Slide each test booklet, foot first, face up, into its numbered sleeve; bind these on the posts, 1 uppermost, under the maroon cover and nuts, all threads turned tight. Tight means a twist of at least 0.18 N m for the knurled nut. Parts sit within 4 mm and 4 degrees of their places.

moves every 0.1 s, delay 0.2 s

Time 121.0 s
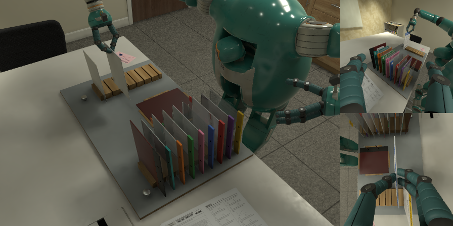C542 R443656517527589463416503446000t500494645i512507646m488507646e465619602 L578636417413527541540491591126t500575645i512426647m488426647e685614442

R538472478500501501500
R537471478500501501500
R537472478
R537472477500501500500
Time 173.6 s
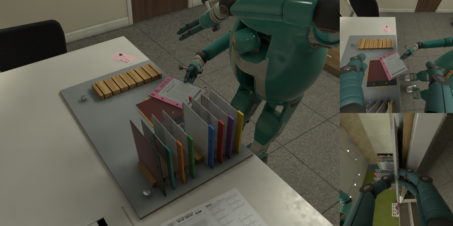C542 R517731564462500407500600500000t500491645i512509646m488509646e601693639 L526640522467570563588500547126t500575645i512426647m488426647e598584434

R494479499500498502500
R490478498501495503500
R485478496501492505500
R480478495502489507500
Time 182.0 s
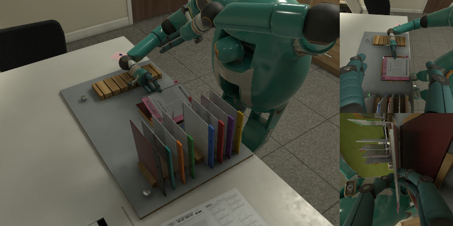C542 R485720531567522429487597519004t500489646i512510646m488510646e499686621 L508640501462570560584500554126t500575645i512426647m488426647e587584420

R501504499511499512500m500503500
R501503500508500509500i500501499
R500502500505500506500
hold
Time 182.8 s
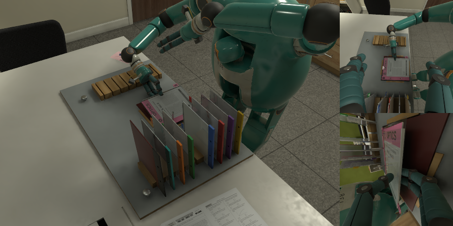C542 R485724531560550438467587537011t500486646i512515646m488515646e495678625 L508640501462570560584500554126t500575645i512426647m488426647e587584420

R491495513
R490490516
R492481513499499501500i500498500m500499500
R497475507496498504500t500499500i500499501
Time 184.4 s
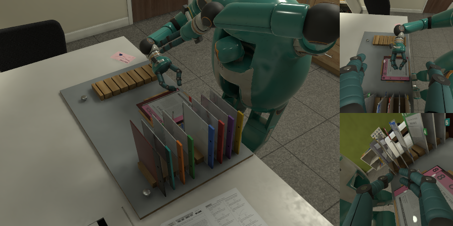C542 R505698512552531421420550467012t500485646i512514646m488514646e508688626 L508640501462570560584500554126t500575645i512426647m488426647e587584420

R528506466482495515500
R525505469484495513500
R519503477489496510500
R511503486493498506500
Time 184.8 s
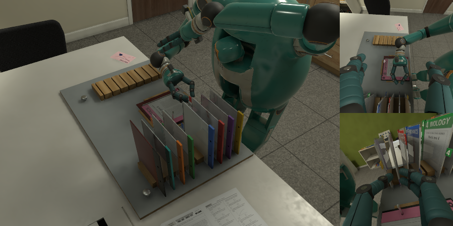C542 R518701496554521418416520450012t500485646i512514646m488514647e514700614 L508640501462570560584500554126t500575645i512426647m488426647e587584420

R505502493496499503500
R502500497
R501500500
hold
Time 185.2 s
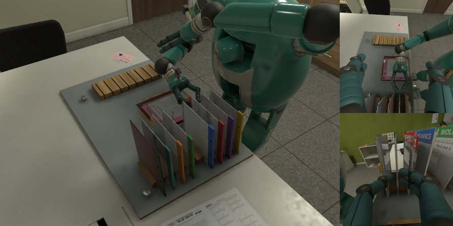C542 R522701491555517418416508446012t500485646i512514646m488514647e517704608 L508640501462570560584500554126t500575645i512426647m488426647e587584420

hold
hold
R501501497
R503501494
R506502490
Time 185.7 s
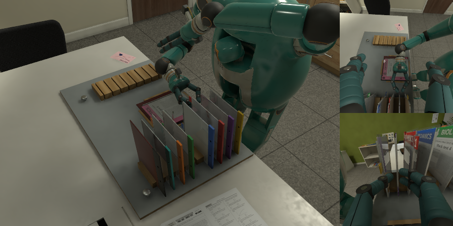C542 R523702491555517418416508446012t500485646i512514646m488514647e517704608 L508640501462570560584500554126t500575645i512426647m488426647e587584420

R509503486
R510503484
R509503484t500505499i500497500m500496500
R507503488t500506499i500496500m500495500
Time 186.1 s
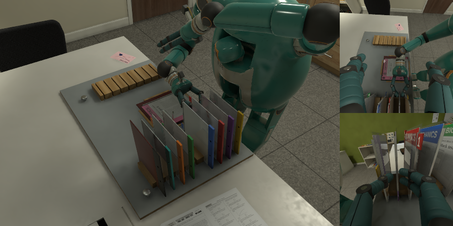C542 R526703485555517418416508446012t500485646i512514646m488514647e517706604 L508640501462570560584500554126t500575645i512426647m488426647e587584420

R505502493t500506500i500496500m500495500
Rt500502500i500496500m500495500
Rt500504498i500497499m500496498
Rt500515492i500489495m500488494
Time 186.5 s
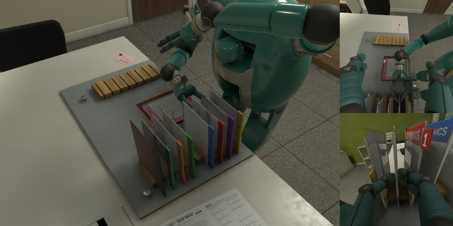C542 R529704481555517418416508446004t500490646i512511647m488511647e517707600 L508640501462570560584500554126t500575645i512426647m488426647e587584420

R500500499t500525485i500482491m500481490
R500500500t500527483i500480489m500479489
R498499503t500526484i500480490
R496497505
R493493510
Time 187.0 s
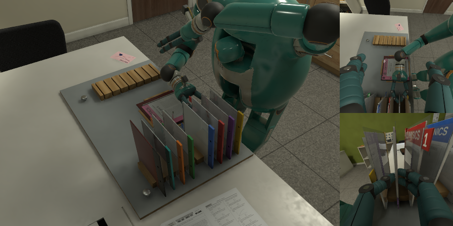C542 R529704481555517418416508446000t500491644i512509646m488509646e517707599 L508640501462570560584500554126t500575645i512426647m488426647e587584420

R489488515
R486480520
R483473523
R480468526
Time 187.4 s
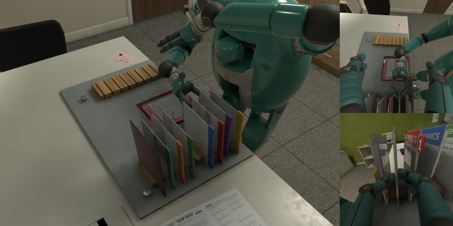C542 R526701485555518418416508446000t500491644i512509646m488509646e516706603 L508640501462570560584500554126t500575645i512426647m488426647e587584420

R479467529
R477473532
R475480535
R474488538
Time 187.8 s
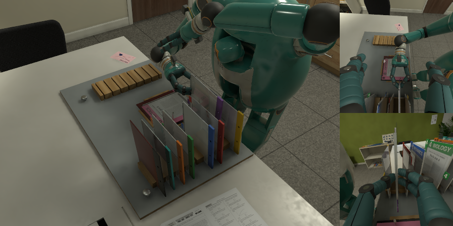C542 R517688497554518418416508446000t500492644i512509646m488509645e510699612 L508640501462570560584500554126t500575645i512426647m488426647e587584420

R473493540e508488522
R474496538501500498500e508489519
R476498533503500495500
R480499525506500489500
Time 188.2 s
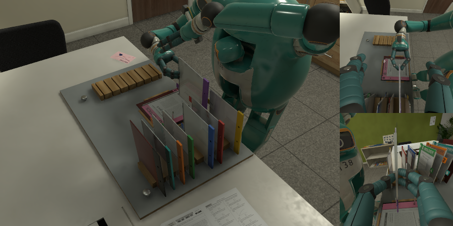C542 R505681514555518418416508446000t500492644i512509646m488509645e510692623 L508640501462570560584500554126t500575645i512426647m488426647e587584420

R484500517510500484500
R487500509513500481500i500479489
R489500505514500479500
R491501504515500477500
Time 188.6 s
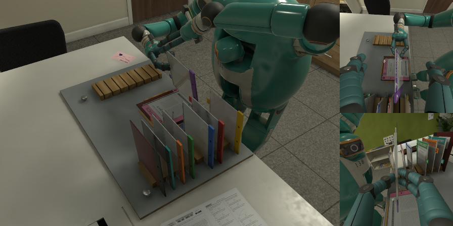C542 R497680525557517420419526448000t500492644i512509646m488509645e510686629 L508640501462570560584500554126t500575645i512426647m488426647e587584420

R492503503515500477500
R491507503515500477500
R491510504515500478500
R491514504515501478500
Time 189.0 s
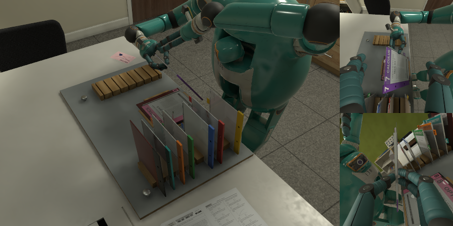C542 R492681527562515423434562458000t500491644i512509646m488509645e503680630 L508640501462570560584500554126t500575645i512426647m488426647e587584420

R492517504515501478500
R492518504514500478500
R491519503514500478500
R492519503514500480500
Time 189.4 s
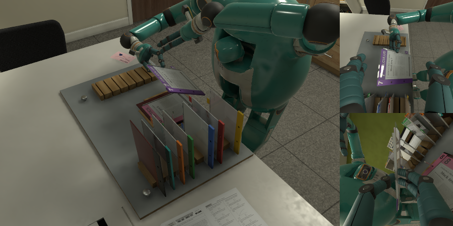C542 R489686529566511426459588477000t500491644i512509646m488509645e499677629 L508640501462570560584500554126t500575645i512426647m488426647e587584420

R493519503513500482500
R495518502510500485500
R496517501507500490500
R498515501503500495500m500481491
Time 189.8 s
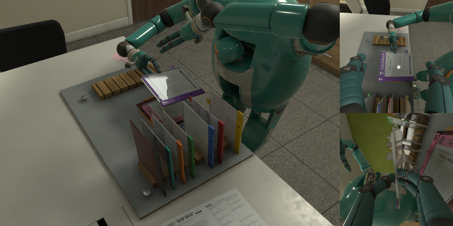C542 R485695531569505428489599497000t500491645i512509645m488508645e496678626 L508640501462570560584500554126t500575645i512426647m488426647e587584420

R499512501501501498500
R500508500
R500505500
hold
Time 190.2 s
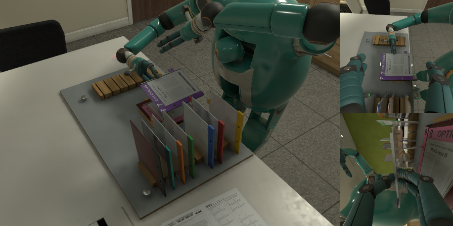C542 R484701531569503427499600504001t500491645i512509645m488509645e496680624 L508640501462570560584500554126t500575645i512426647m488426647e587584420

hold
hold
R500502500
R500504501500501499500
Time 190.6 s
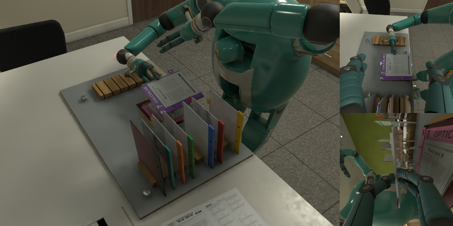C542 R484703531569504427499600504001t500491645i512509645m488509645e496680624 L508640501462570560584500554126t500575645i512426647m488426647e587584420

R501506501
R500508501499502499500
R500509501499502500500
R500509501
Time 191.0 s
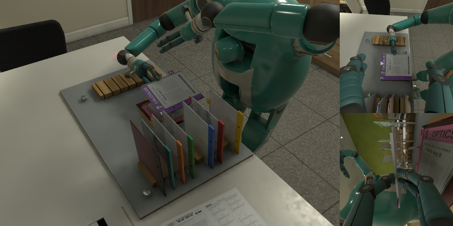C542 R484705531568504427499600504001t500491645i512509645m488509645e496681624 L508640501462570560584500554126t500575645i512426647m488426647e587584420

R500510500
R500511500
R500509500
R500505500
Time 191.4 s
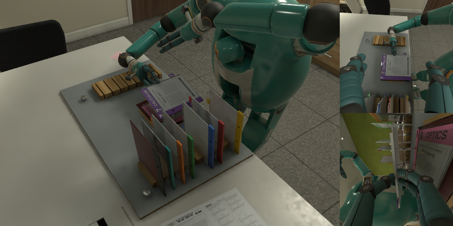C542 R484709532567503425499600504001t500491645i512508645m488509645e498683623 L508640501462570560584500554126t500575645i512426647m488426647e587584420

R500502500
hold
hold
R500502500501500500500
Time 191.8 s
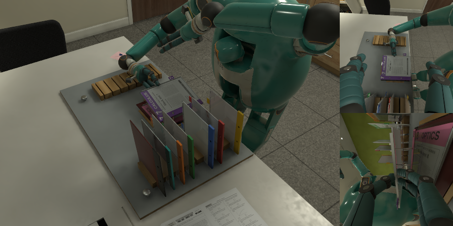C542 R484712532567503426499600504001t500491645i512509645m488509645e498684622 L508640501462570560584500554126t500575645i512426647m488426647e587584420

R501505499503500501500
R501510498504500503500
R501513498506500505500t500521488i500485493m500486494
R501513499509500507500t500507497i500495498m500495498
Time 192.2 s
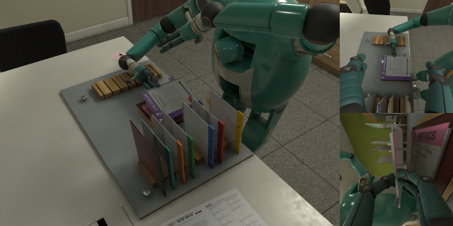C542 R484713531567507426498600507001t500491645i512508645m488509645e498684622 L508640501462570560584500554126t500575645i512426647m488426647e587584420

R501511499510500508500t500499500i500501500m500501500
R501510499511500510500t500498500i500502500m500502500
R501508499511500511500t500497500i500502500m500502500
R501507499511499511500
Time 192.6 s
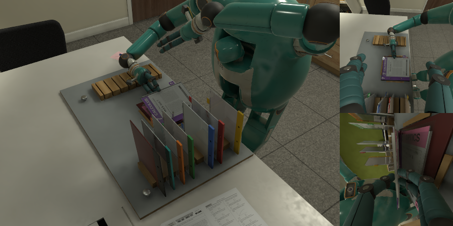C542 R484719531565524428487597520004t500489645i512510646m488510646e496681623 L508640501462570560584500554126t500575645i512426647m488426647e587584420

R501507500511499511500i500501500m500501500
R501505500508500508500
R500503500505500505500
R500501500m500500499
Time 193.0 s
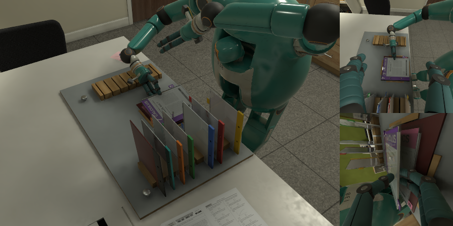C542 R484723531560546434471589535008t500487645i512513646m488512646e493674626 L508640501462570560584500554126t500575645i512426647m488426647e587584420

Ri500499499
Rm500499499
hold
R500500501m500499500
R498500504
R495499508
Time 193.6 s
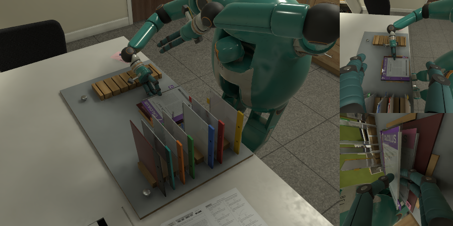C542 R484724531558550436468587538009t500487645i512513645m488513645e492672627 L508640501462570560584500554126t500575645i512426647m488426647e587584420

R491495513
R489490515500500501500i500499500e497486507
R491481512499499502500
R495474506496498503500t500499500i500500501m500501501
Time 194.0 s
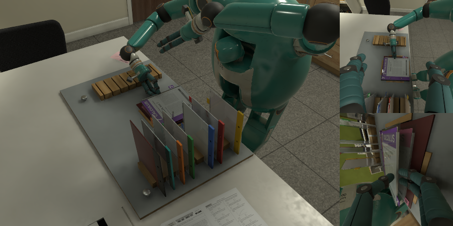C542 R482723535558550436468587538008t500487645i512513645m488512646e492671628 L508640501462570560584500554126t500575645i512426647m488426647e587584420

R501473493490497508500t500498500i500501501
R507476481485495513500i500502501m500502501
R511478472482493516500
R512479468479492517500
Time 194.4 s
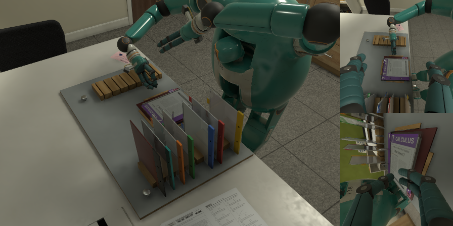C542 R480713536557549433461587531009t500486645i512513646m488513646e492665632 L508640501462570560584500554126t500575645i512426647m488426647e587584420

R512480467478492518500
R513480466478493518500
R514484465479493517500
R515489464480493517500
